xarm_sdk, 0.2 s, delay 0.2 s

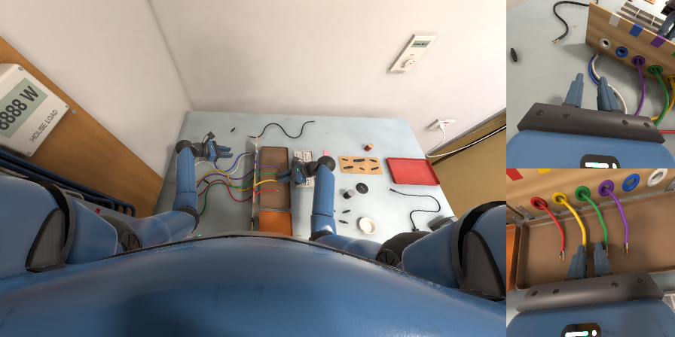R 453 -118 31, 0 73 -69, 100 0 1, 18. L 572 154 60, 32 -76 -57, -92 -39 0, 28. Base. Camera 94 3 798, 47 2 -88, 5 -100 0
right.set_servo_cartesian([452.8, -118.5, 31.3, 179.5, -46.7, 90.3])
right.set_gripper_position(166)
left.set_servo_cartesian([571.6, 153.5, 59.8, 179.9, -55.3, -67.2])
left.set_gripper_position(256)
base.move(0.0, 0.0, 0.0)

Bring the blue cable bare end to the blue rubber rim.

right.set_servo_cartesian([452.6, -137.5, 62.7, 179.5, -46.7, 90.3])
right.set_gripper_position(465)
left.set_servo_cartesian([571.7, 153.5, 59.7, 179.8, -55.3, -67.2])
base.move(0.0, -0.1, 0.0)
